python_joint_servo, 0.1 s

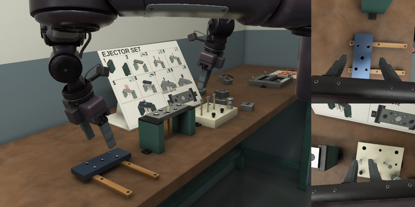R joints 111 52 -113 113 -67 -4 -42, 512 -203 139, 29 6 -95, 21 -98 0, 23. L joints 96 51 -106 85 -68 20 -145, 536 237 88, -1 -33 -94, -100 3 0, 75. Torso joints 748. Base. Camera -15 655 375, 63 -72 -29, -76 -65 -4
right.servo_j([1.933, 0.902, -1.973, 1.964, -1.175, -0.067, -0.737])
right.gripper.move(0.023)
left.servo_j([1.670, 0.892, -1.845, 1.491, -1.184, 0.353, -2.534])
left.gripper.move(0.075)
torso.move(0.748)
base.move(0.000, 0.000, 0.000)

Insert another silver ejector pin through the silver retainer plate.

right.servo_j([1.954, 0.975, -2.007, 1.972, -1.199, -0.095, -0.643])
left.servo_j([1.667, 0.891, -1.846, 1.490, -1.181, 0.351, -2.535])
torso.move(0.750)
